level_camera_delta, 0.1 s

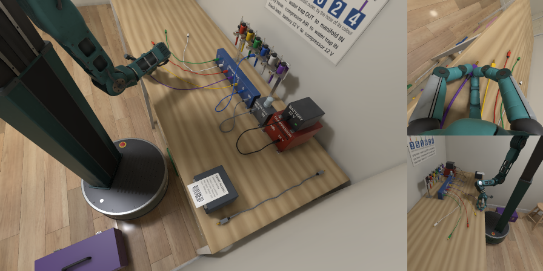R -255 654 856, -30 60 74, 69 -40 61, 5, tips 0 -14 151, 3 2 145, -12 7 150. Base. Camera 1432, 8 84 54, 100 -9 0

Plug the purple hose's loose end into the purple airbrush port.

R501502500500500500510t500497502i507504507m496502502 B500500500
